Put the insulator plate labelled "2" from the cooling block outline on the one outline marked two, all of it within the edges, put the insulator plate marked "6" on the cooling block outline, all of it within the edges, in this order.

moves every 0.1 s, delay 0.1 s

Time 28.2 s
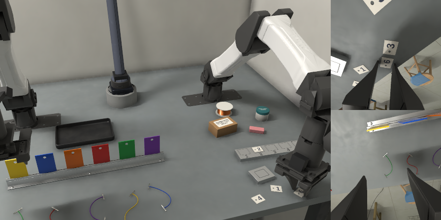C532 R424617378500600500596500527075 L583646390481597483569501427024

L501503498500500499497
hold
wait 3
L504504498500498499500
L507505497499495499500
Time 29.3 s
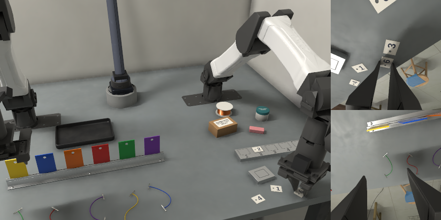C532 R424617378500600500596500527075 L584646390482597482575501434021

L511505492497484499500
L510505494498482499500
L507505496499481499500
L506505498499481500500
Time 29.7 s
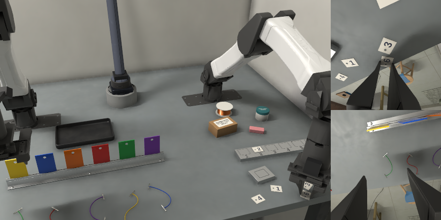C532 R424617378500600500596500527075 L587646387487596476586500450019

L507506498499481499500
L508506498500481499500
L508506498501480498500
L508506498501480498500
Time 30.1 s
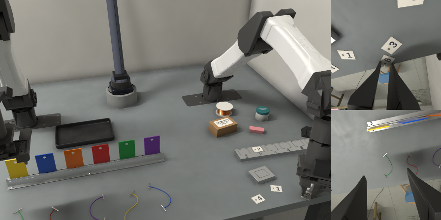C532 R424617378500600500596500527075 L587645387491596473596501472018

L508506498501480498500
L508505498501480498500
L508505498501480498500
L507506497500480498500
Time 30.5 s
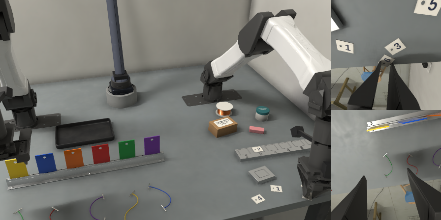C532 R424617378500600500596500527075 L588645387497596473600502497018

L507505497500481498500
L506505498500483499500
L506506498500487499500
L505506498500491498500
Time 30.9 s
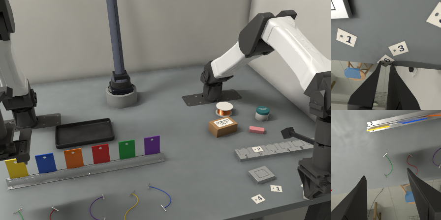C532 R424617378500600500596500527075 L589645387503597474598502520018

L505506498500494498503
L505506498500497498503
hold
hold
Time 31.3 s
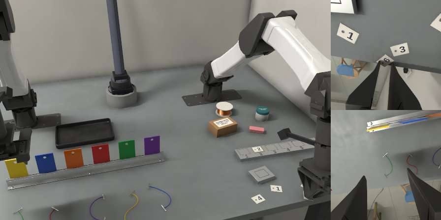C532 R424617378500600500596500527075 L589645387505597475596502528021

hold
hold
L504500499500499498507
L503496499500500498500
L499496500502507500500
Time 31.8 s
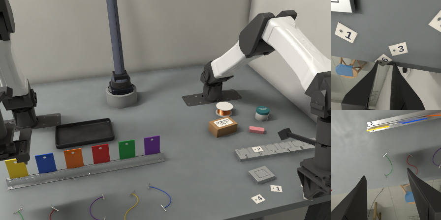C532 R424617378500600500596500527075 L590645387506597475596501528028

L497497501503515501500
L496498503504519501500
L496498504505520500500
L497500505505520500500
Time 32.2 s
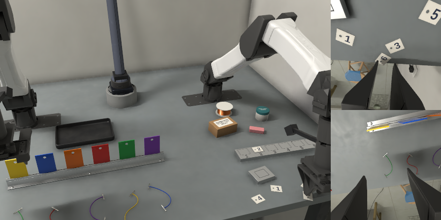C532 R424617378500600500596500527075 L589643387501597477599501510028

L497501504505520501500
L497502503505520501500
L498503501505519500500
L498503501504515500500
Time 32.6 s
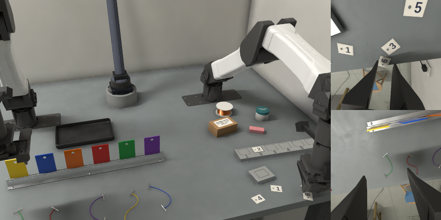C532 R424617378500600500596500527075 L588644388497599484599501485028

L498502500502511501500
L499502500501506501500
hold
L499501500
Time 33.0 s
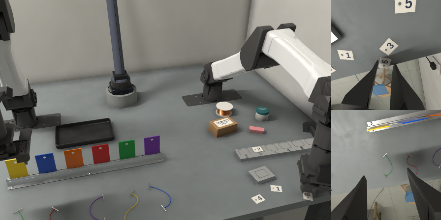C532 R424617378500600500596500527075 L588644388495599487596502473028

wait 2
L497502499501500500500
L496503498501499500500
L497504497500498500500
L499504498
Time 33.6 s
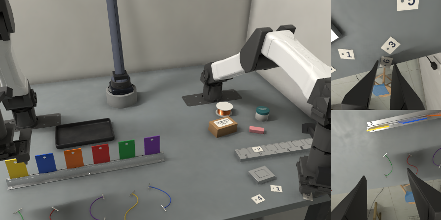C532 R424617378500600500596500527075 L587645388495599487597502474028

L500505498
L501504499500499499500
L501503499
L501502500
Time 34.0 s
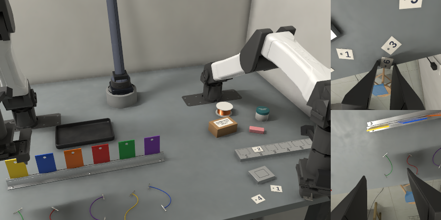C532 R424617378500600500596500527075 L587646387495599487597501475028

hold
L500502500500500499497
L501502500500500499496
hold
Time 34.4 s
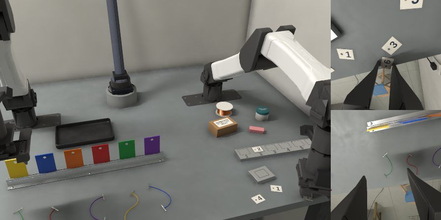C532 R424617378500600500596500527075 L587646387496599487597501475024

L501502499500500500497
L501502499
L501502499500500499497
hold
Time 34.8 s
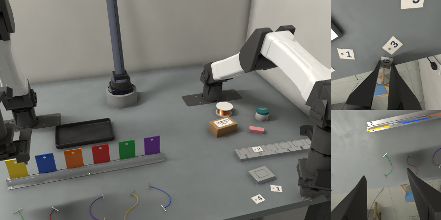C532 R424617378500600500596500527075 L587646387495599487597501475019

hold
L501502499
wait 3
L501504499500499500500
L501505499500497500500
L501505498500493500500
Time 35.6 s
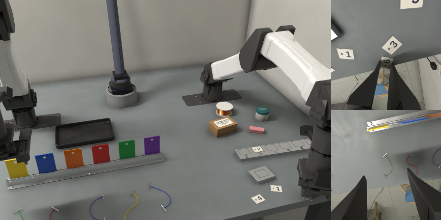C532 R424617378500600500596500527075 L587646387496599487597501475019

L502505498500489500500
L502505497500485500500
L502506496500482500500
L502505496500480500500
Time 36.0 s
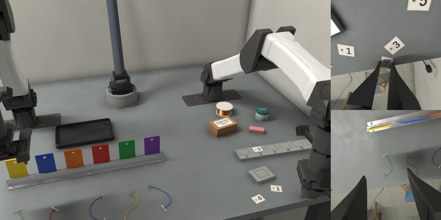C532 R424617378500600500596500527075 L587646387497599487599501487019

L503505495500480500500
L503505495499481500500
L503505495499482500500
L504506495499485499497
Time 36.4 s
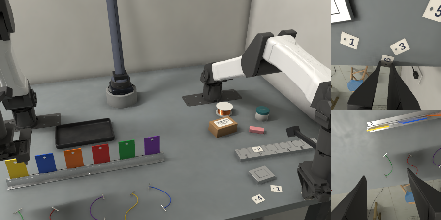C532 R424617378500600500596500527075 L587646387499599487599502512018

L504506495499488499500
L504506495499493499497
hold
L503506495
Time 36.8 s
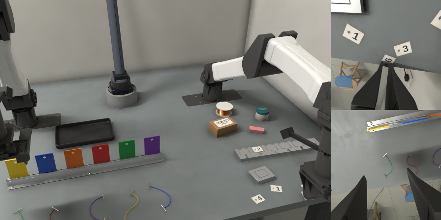C532 R424617378500600500596500527075 L588646387501599487596502527012

hold
L500500500500500500500
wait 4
L500498500
L500494501500501500500
L501492503498505500500
L501493505497510500516
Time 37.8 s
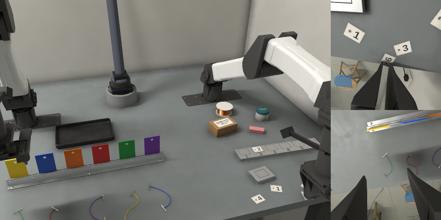C532 R424617378500600500596500527075 L587644386501599487596503527012

L500496504496514499500
L498500502497514499500
L499502501498511499500
L499501500498508500500
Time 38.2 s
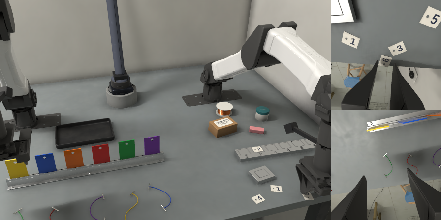C532 R424617378500600500596500527075 L587643388499599484599503512028

hold
L499499498499502500500
hold
hold
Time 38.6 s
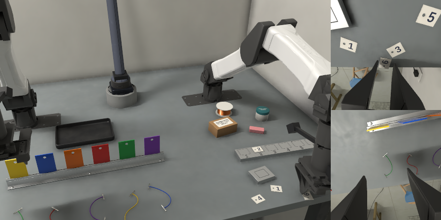C532 R424617378500600500596500527075 L587644388499599483600502506028

L499502499
L499504498
L499506498500500500500
L500506498
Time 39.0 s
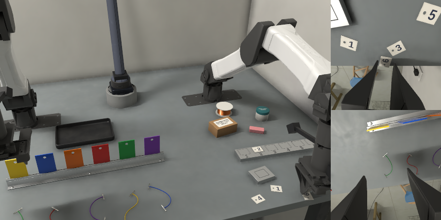C532 R424617378500600500596500527075 L587644388499599483600502506028

L500506498501499500500
L501507499
hold
hold
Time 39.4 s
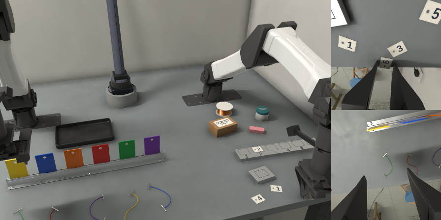C532 R424617378500600500596500527075 L587646387499599483600502506028

L500505500500500499497
hold
hold
L501505500501500500497
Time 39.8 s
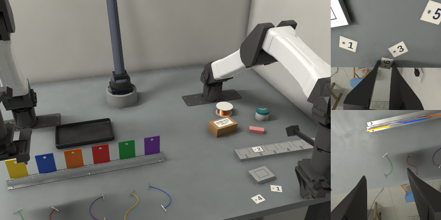C532 R424617378500600500596500527075 L587646387499599483600502506025

hold
L502504500501500499497
L502504500
hold
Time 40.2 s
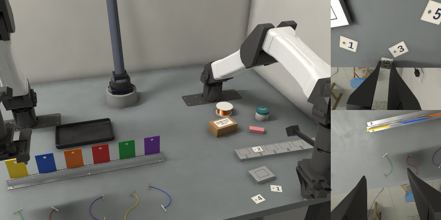C532 R424617378500600500596500527075 L587646387499599483600502506020

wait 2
L501504499500498499500
L500504498500496499500
L501505497499493499500
L501505496499491500500
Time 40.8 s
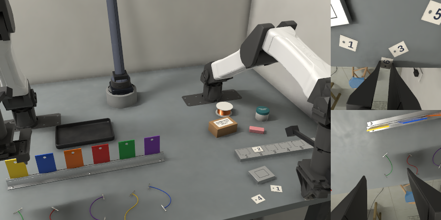C532 R424617378500600500596500527075 L587646387500599483600502508020

L501505495499491500500
L501505495499491499500
L501505496499493499500
L502505498499494499500
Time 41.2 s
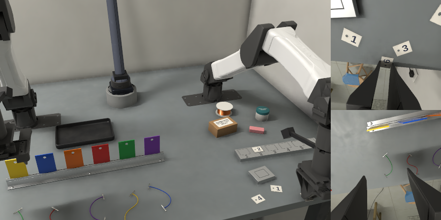C532 R424617378500600500596500527075 L587646386501598482598502519020

L501505499
hold
hold
L501505500501500499508
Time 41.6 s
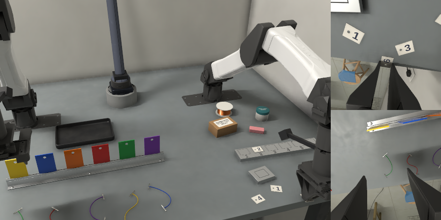C532 R424617378500600500596500527075 L587646385502598480597502524020

hold
L502505500
hold
L500503500
L499499501
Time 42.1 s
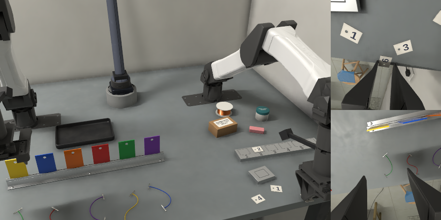C532 R424617378500600500596500527075 L587645385503598481597501523028

L500496499499498500500
L504493496496496499500
L505493494493496498500
L503495495493497498500
L502498498
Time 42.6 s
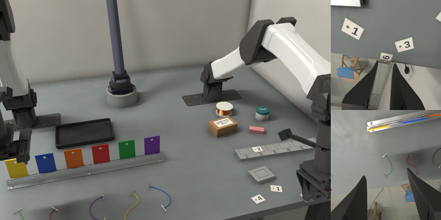C532 R424617378500600500596500527075 L588644384505597476596502527028

L501499499498498499500
hold
hold
L498501499500501500500
L496503499501502500500
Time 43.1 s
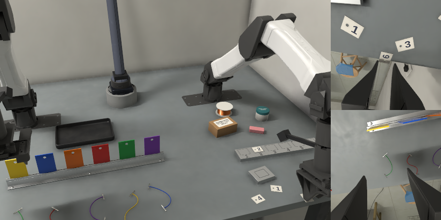C532 R424617378500600500596500527075 L588644384506596474596502528028

L497504498501502500500
L498505498501502500500
L499505497500502499500
L500505497
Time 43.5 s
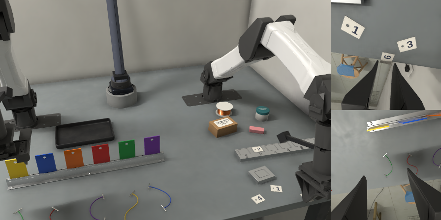C532 R424617378500600500596500527075 L587645383505597475597501526028

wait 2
L500499498
L500496499
L500496500499500500500
L501497501
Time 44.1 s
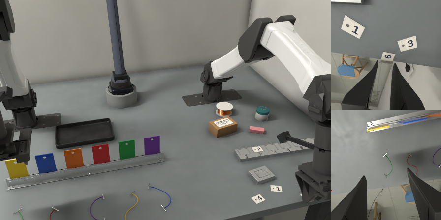C532 R424617378500600500596500527075 L587645383506596474597501525028

L501499500
L500501499500500500500
L500502499
L500503498
L500505497
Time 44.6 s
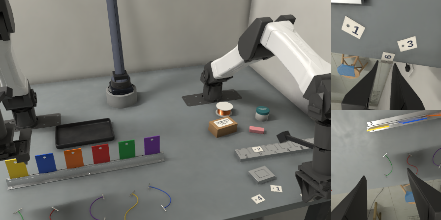C532 R424617378500600500596500527075 L587645383506597474597501526028

L501506496
L501505496499499500500
L501505496
hold
hold
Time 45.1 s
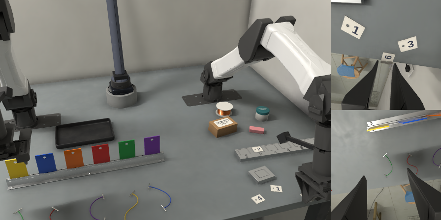C532 R424617378500600500596500527075 L587645383506597475597501526028

L501501498
L501497500499500500500
L502496500
L502497499499500500500
L501499499
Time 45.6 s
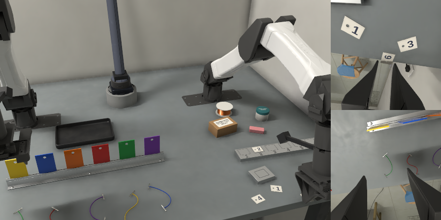C532 R424617378500600500596500527075 L588645383506597475597501526028

L499501499500500500500
L498502498
L498502497500500501500
L499505497
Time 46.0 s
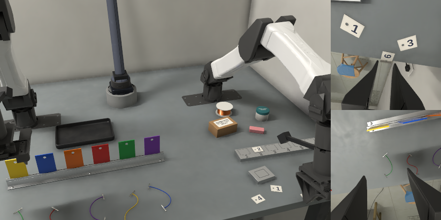C532 R424617378500600500596500527075 L588645383506596474597501526028

L499506498500500501500
L499505498
hold
L499502499
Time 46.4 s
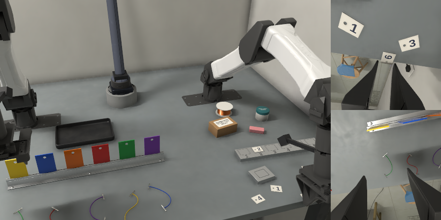C532 R424617378500600500596500527075 L587647382505596474597501526028

hold
L499501499499500500497
L499501499499500500496
L499500499499500500497
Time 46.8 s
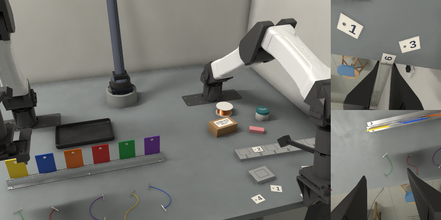C532 R424617378500600500596500527075 L587647382505596474597501525024

hold
L499498499500500500497
hold
L500499499499499500497
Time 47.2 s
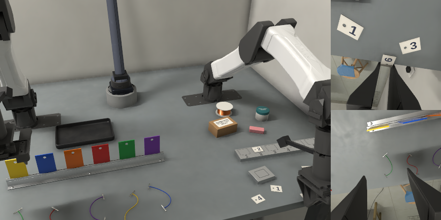C532 R424617378500600500596500527075 L587647382505596474597501525020

hold
hold
L500498499500500500496
L500498499500500500508
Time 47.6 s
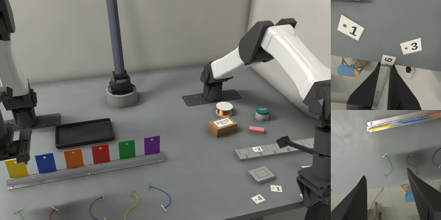C532 R424617378500600500596500527075 L587647382505596474597501526019

hold
hold
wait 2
L499504501501500501500
L498506502
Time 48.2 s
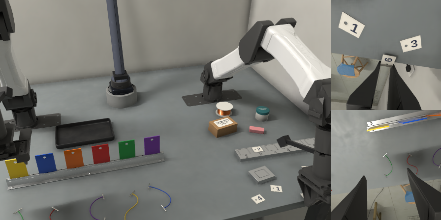C532 R424617378500600500596500527075 L587647382506596474597501526019

L498507502
L499505502501500501500
hold
L499502501
